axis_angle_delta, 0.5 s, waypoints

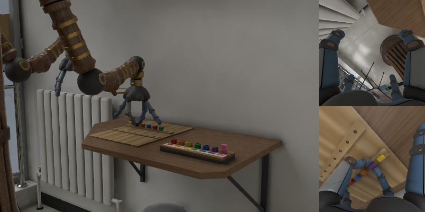R 636 -281 40, 0 0 -100, 99 -17 0, 21, tips 0 -20 179, 143 0 160, 0 21 179, -142 0 161. L 592 85 175, 0 0 -100, 0 -100 0, 195, tips 0 110 179, 110 0 179, 0 -110 179, -110 0 179. Camera -939 -1260 432, 87 47 -17, 48 -88 0

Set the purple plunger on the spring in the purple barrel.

right position: 0.0 0.1 -0.2; rotation: 0.22 -0.97 0.03 0.1; gripper: 0.0; thumb: 0.0 0.8 0.0; index: 0.3 0.0 -0.2; middle: 0.0 -0.8 0.0; ring: -0.3 0.0 -0.3
left position: 0.0 0.0 0.0
